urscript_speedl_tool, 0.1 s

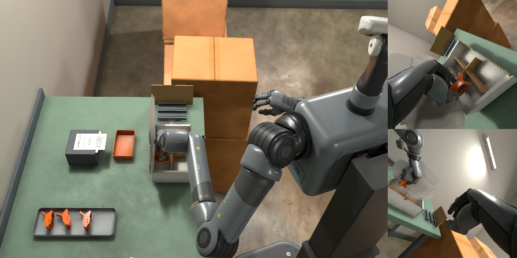R 271 1128 1049, -58 74 35, -73 -66 18, 14, tips 17 31 124, 25 62 124, 6 62 124, -13 40 67. L -79 1220 907, -34 94 -5, -2 -6 -100, 18, tips 17 -30 123, 25 -66 124, 6 -64 125, -14 -43 56. Base. Camera 1332, 2 77 64, 100 -3 0

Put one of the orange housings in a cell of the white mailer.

speedl(in_tool([0.000, 0.000, 0.000, 0.00, 0.00, 0.00]), a=5) # right
rq_move(217) # right
set_thumb([0.000, 0.000, 0.000]) # right
set_index([0.000, 0.000, 0.000]) # right
set_middle([0.000, 0.000, 0.000]) # right
set_ring([0.000, 0.000, 0.000]) # right
speedl(in_tool([0.002, -0.016, 0.017, 0.00, 0.04, 0.03]), a=5) # left
rq_move(245) # left
set_thumb([0.000, 0.000, 0.000]) # left
set_index([0.000, 0.000, 0.000]) # left
set_middle([0.000, 0.000, 0.000]) # left
set_ring([0.000, 0.000, 0.000]) # left
set_base([0.000, 0.000, 0.00])
